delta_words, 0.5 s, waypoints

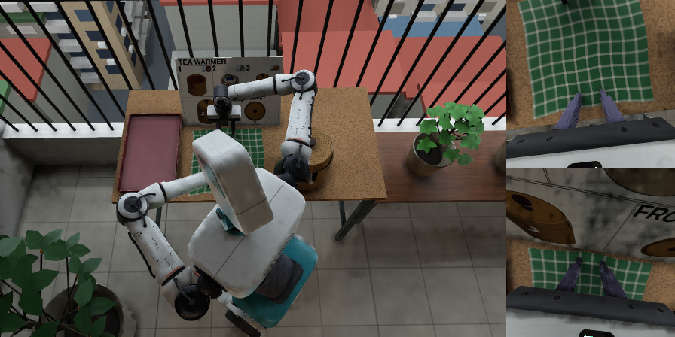R -120 1321 805, 0 100 1, 100 0 2, 45. L -113 1319 555, -1 97 25, 100 0 2, 44. Base. Camera 1335, 0 90 43, 100 1 0

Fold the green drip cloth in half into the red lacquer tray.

R down 5 tipaway 0 close 10 L down 5 tipaway 0 close 10 B500500500
